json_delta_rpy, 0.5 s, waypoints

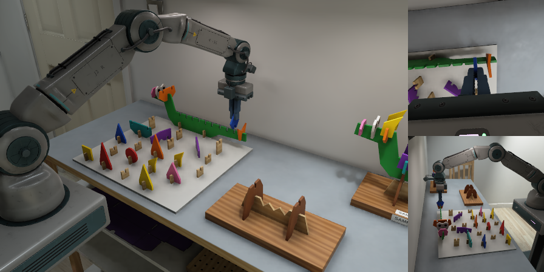R 709 -174 130, 0 0 -100, -7 -100 0, 5. Base. Camera -261 -702 653, 73 49 -48, 55 -83 -2

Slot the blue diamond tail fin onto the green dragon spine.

{"arm": {"position": {"x": 0.4, "y": -0.5, "z": -12.0}, "rotation": {"roll": -0.2, "pitch": 0.0, "yaw": 1.2}, "grip": 0.00}, "base": {"forward": 0.2, "left": 0.0, "turn_left": 0.0}}
